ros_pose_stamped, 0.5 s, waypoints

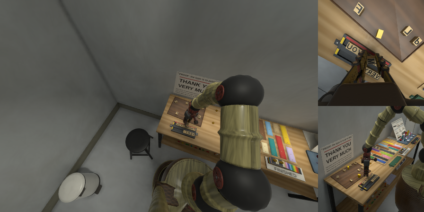R 496 73 82, 0 0 -100, 54 -84 1, 25. Base. Camera 45 211 960, 53 14 -84, 26 -96 0
pose: {position: {x: 0.4962, y: 0.0732, z: 0.0815}, orientation: {x: 0.960, y: 0.281, z: 0.002, w: 0.003}}
gripper: {position: 0.0249}
base: {forward: 0.0000, left: 0.0000, turn_left: 0.000}

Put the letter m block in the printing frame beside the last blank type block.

pose: {position: {x: 0.4320, y: 0.1069, z: 0.0776}, orientation: {x: 0.761, y: 0.649, z: -0.001, w: 0.000}}
gripper: {position: 0.0161}
base: {forward: -0.0006, left: -0.0005, turn_left: 0.000}
